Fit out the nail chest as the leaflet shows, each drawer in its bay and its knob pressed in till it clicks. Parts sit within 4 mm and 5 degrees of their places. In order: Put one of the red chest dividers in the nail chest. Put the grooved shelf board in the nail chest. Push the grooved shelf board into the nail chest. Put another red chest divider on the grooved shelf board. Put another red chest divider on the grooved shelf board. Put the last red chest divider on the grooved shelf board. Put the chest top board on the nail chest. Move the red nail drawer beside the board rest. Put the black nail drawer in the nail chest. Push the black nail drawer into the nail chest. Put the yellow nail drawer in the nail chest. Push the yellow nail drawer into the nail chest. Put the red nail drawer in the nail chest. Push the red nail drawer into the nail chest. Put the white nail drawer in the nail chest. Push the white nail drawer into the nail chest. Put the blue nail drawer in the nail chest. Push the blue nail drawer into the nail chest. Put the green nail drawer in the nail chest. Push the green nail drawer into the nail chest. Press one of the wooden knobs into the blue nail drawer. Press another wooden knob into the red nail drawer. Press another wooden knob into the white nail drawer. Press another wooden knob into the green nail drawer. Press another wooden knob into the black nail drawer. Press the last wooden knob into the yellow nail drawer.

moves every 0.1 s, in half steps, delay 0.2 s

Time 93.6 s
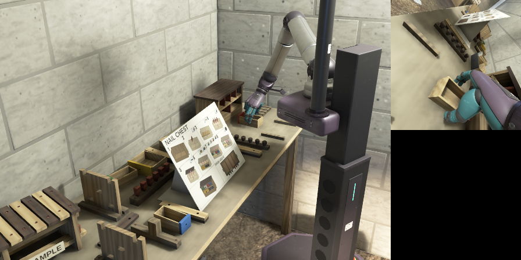C526 R570725752479597515442500418073t515503624i523591626m506591625r490540567l478539559e613598730

Rt500505500i500497500m500495500
Rt500505500i500497500m500495500
Rt500504500i500497500m500495500
Rt500499500i500496500m500495500
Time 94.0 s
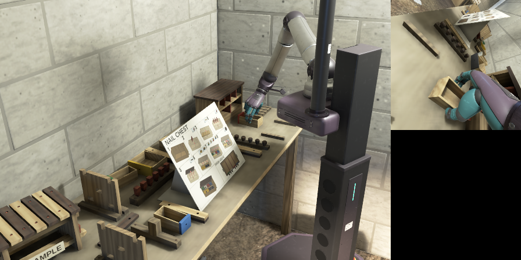C526 R570725752479597515442500418060t515510624i523587626m506584625r490540567l478539559e613598730

Rm501500500
Ri500496500m500501500
Ri500496500
Ri500496500
Rt500503500i500499499m500498499r500500499
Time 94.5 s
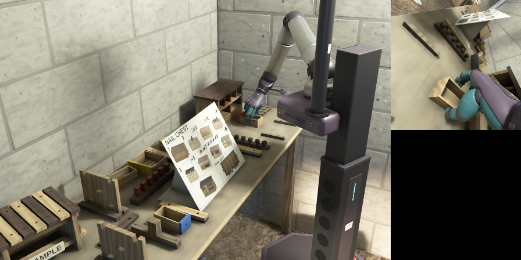C526 R570725752479597515442500418057t515510624i523582626m506582626r490540567l478539559e613598730

Rt500508500i500498499m500496499r500500498l501500499
Rt501513499i500496499m500494499r500500497l501500497
Ri500495500r500500497
Rt501512499i500493500m500494499r500500497l501500497
Ri499493500m500493499r500500497
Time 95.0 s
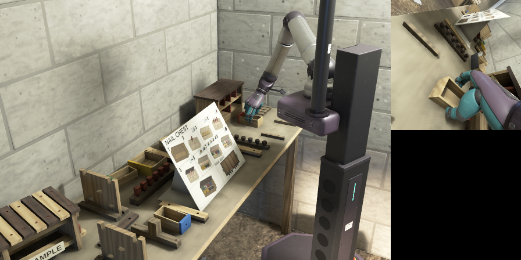C526 R570725752479597515442500418054t515512624i524581625m506581625r490540564l479539557e613598730

Rr500500497l501501498
Rr500500497l500500498
hold
Rt500512499m500494499r500501497l500500498
hold
R501486498
R501460498r499501498l500501499
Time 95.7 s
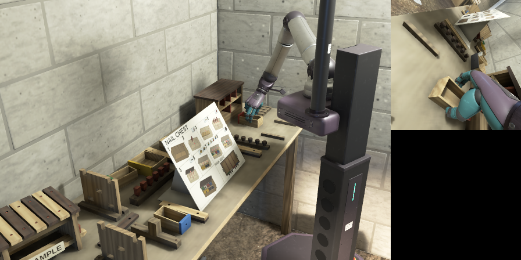C526 R570725752479597515442500418053t515512624i523580625m506580625r491540559l479539553e613598730

R507438494500508500500
R514426486500524500500
R526436478500544500500r500502499l500501499e545428468
R534458468500560500500
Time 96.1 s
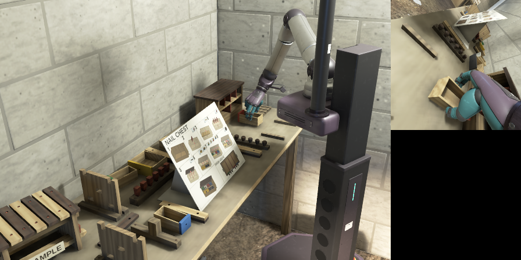C526 R570721752479597515442500419053t515512624i523580625m506581625r490542556l479540551e613594728

R540480464500570500500
R541494460500576500500
R543498461500576500500
R543498461501578503500e628494485
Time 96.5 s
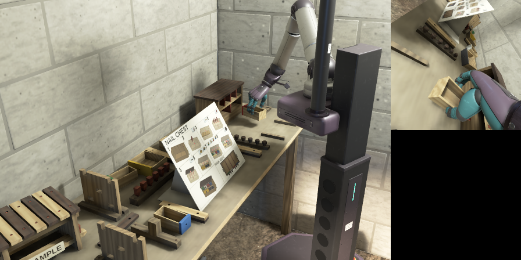C526 R575713748484597521421500439053t515512624i523580625m506581625r490543556l478541551e621583723

R542500465500570500500e647514486
R535498466500558500500e634522487
R529498470498546499500e573510488
R521498474498540499500e497486490
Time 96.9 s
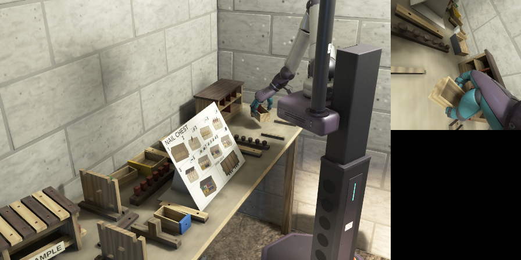C526 R581713743493596526403500477053t515512624i523580625m506581625r490543556l478541551e639581721

R523500474498544499500e436468493
R528500472500556500500
R536498473502566501500
R541498473503568499500
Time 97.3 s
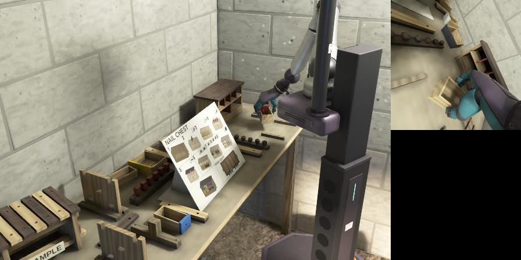C526 R586713738500597525400500502053t515512624i523580625m506581625r490543556l478541551e645580719

R539498477503562499500
R531498480501550496500
R523498485501536498500
R513498490501522498500
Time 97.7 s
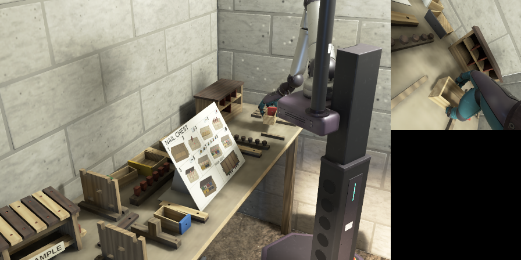C526 R591713734508597524407499536053t515512624i523580625m506581625r490543556l478541551e631576718

hold
hold
hold
hold
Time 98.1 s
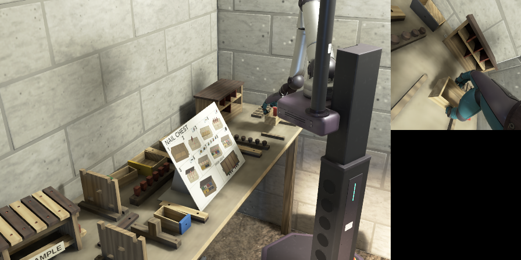C526 R594713732513597523414500551053t515512624i523580625m506581625r490543556l478541551e626576718

R501522498
R500544500501498498500
R500556500
R499552502
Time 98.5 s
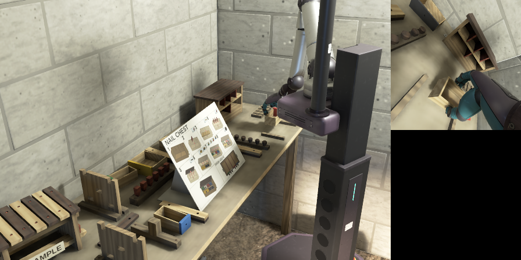C526 R594714732513597523414500551053t515512624i523580625m506581625r490543556l478541551e625576719

R501544498
R501536498t500509499i500495499m500495499
R501524498t500503500i500498500m500498500
Rt500499500i500501500m500501500
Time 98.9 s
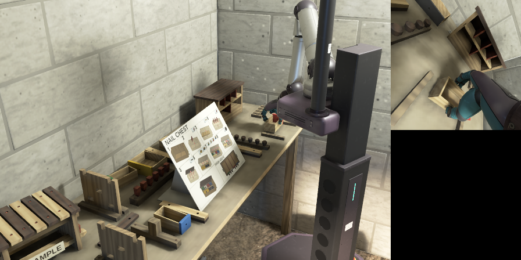C526 R594722732514596523414501551053t515512624i523580625m506581625r490543556l478541551e623585725

Rt500497500i500504500m500503500
Rt500495500i500505500m500505500
Rt500490500i500511500m500511500r500498504l500499503
Rt500492500m500509500
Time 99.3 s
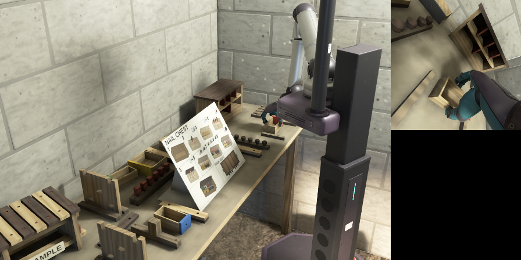C526 R594725732514596523414501551058t515509624i524583625m506583625r490543556l478541551e623589727

Rt500496500i500505500r500498507l501498506
Rr500499504l501499503
Rr500500504l500500502
Rr500500502l500500502
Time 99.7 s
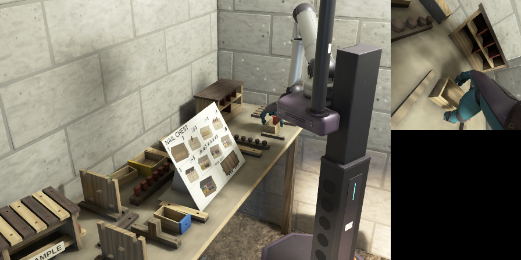C526 R594725732514596523414501551076t515501624i524592625m506592625r490541562l479539555e623589727

Rr500500502
Rr500500502
Rl500500502
Rr500499501
R500486496
R498462493
R484438487499500502500t500512500i500489500m500488500
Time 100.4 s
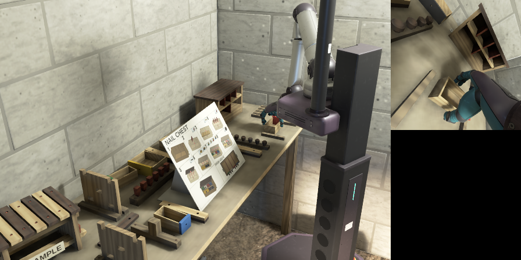C526 R594725732514596523414501551076t515501624i524592626m506592625r490540566l478539559e623589727

R461422479498498506500
R429430468494496510500t500511500i500489500m500488500
R396452460490494515500t500510500i500488500m500488500
R372476455488494519500t500510500i500488500m500488500e453494488
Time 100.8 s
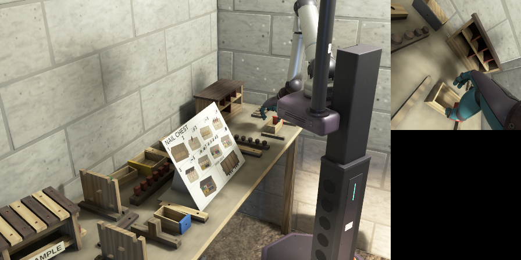C526 R590716730512597522414499550055t515511625i524582626m506582625r490540566l478539559e622581722

R358492451486494520500t500509500i500494500m500495500e445514502
R354498450487494523500t500499500
R354498450487494523500t501508498i499494498m500494498r500500499l501500499
R354498450487492523500t500504500i500497500m500497500r500501500l501500500
